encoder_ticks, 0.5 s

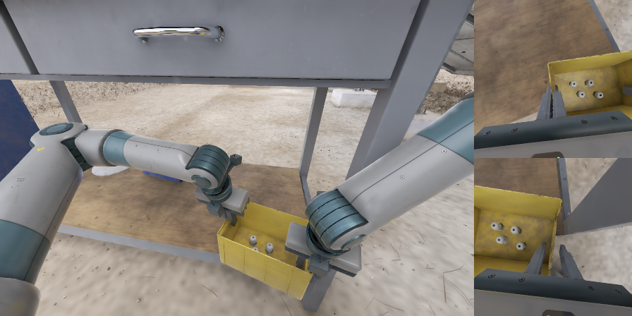R joints 128 18 -127 142 -97 58 -48, 426 -114 53, 26 -7 -96, -25 -97 0, 35. L joints 99 36 -92 133 78 -84 84, 510 104 88, 32 -10 -94, -24 -97 2, 3. Torso joints 14. Head 11 29. Camera 142 17 520, 86 17 -49, 19 -98 0
3504,2257,600,3665,940,2712,1504,35,3178,2463,1005,3562,2940,1091,3003,3,14,2172,2379

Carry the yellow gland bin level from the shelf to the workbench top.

3496,2259,604,3667,928,2721,1512,0,3180,2456,1000,3561,2938,1083,3004,0,15,2172,2380
